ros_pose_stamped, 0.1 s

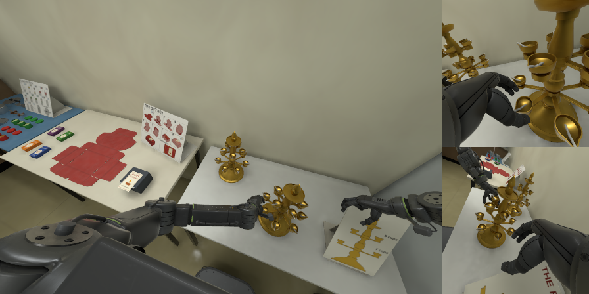R 473 -378 1015, -22 14 -97, 55 83 0, 50, tips 12 8 105, 20 71 106, 5 71 105, -8 34 55, -18 32 50. L 455 -74 882, 10 -47 -88, -98 -21 0, 50, tips 13 -8 105, 20 -70 105, 5 -71 105, -8 -34 55, -18 -33 50. Base. Camera 131 23 1583, 66 22 -72, 32 -95 0
right_pose: {position: {x: 0.4730, y: -0.3783, z: 1.0154}, orientation: {x: -0.287, y: -0.949, z: -0.037, w: 0.126}}
right_gripper: {position: 0.0502}
right_thumb: {thumb_x: 0.0122, thumb_y: 0.0078, thumb_z: 0.1046}
right_index: {index_x: 0.0205, index_y: 0.0706, index_z: 0.1056}
right_middle: {middle_x: 0.0049, middle_y: 0.0706, middle_z: 0.1055}
right_ring: {ring_x: -0.0079, ring_y: 0.0338, ring_z: 0.0553}
right_little: {little_x: -0.0175, little_y: 0.0323, little_z: 0.0500}
left_pose: {position: {x: 0.4547, y: -0.0739, z: 0.8823}, orientation: {x: 0.754, y: -0.608, z: 0.193, w: 0.158}}
left_gripper: {position: 0.0500}
left_thumb: {thumb_x: 0.0130, thumb_y: -0.0081, thumb_z: 0.1047}
left_index: {index_x: 0.0203, index_y: -0.0703, index_z: 0.1053}
left_middle: {middle_x: 0.0054, middle_y: -0.0710, middle_z: 0.1055}
left_ring: {ring_x: -0.0080, ring_y: -0.0342, ring_z: 0.0553}
left_little: {little_x: -0.0176, little_y: -0.0330, little_z: 0.0499}
base: {forward: 0.0000, left: 0.0000, turn_left: 0.000}

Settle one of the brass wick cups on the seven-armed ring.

right_pose: {position: {x: 0.4727, y: -0.3782, z: 1.0155}, orientation: {x: -0.287, y: -0.949, z: -0.036, w: 0.126}}
right_thumb: {thumb_x: 0.0123, thumb_y: 0.0072, thumb_z: 0.1046}
right_index: {index_x: 0.0205, index_y: 0.0708, index_z: 0.1056}
right_middle: {middle_x: 0.0049, middle_y: 0.0708, middle_z: 0.1055}
right_ring: {ring_x: -0.0079, ring_y: 0.0338, ring_z: 0.0554}
right_little: {little_x: -0.0173, little_y: 0.0323, little_z: 0.0500}
left_pose: {position: {x: 0.4576, y: -0.0838, z: 0.8667}, orientation: {x: 0.754, y: -0.608, z: 0.194, w: 0.157}}
left_gripper: {position: 0.0501}
left_thumb: {thumb_x: 0.0131, thumb_y: -0.0081, thumb_z: 0.1047}
left_index: {index_x: 0.0203, index_y: -0.0704, index_z: 0.1053}
left_middle: {middle_x: 0.0054, middle_y: -0.0711, middle_z: 0.1055}
left_little: {little_x: -0.0175, little_y: -0.0331, little_z: 0.0499}
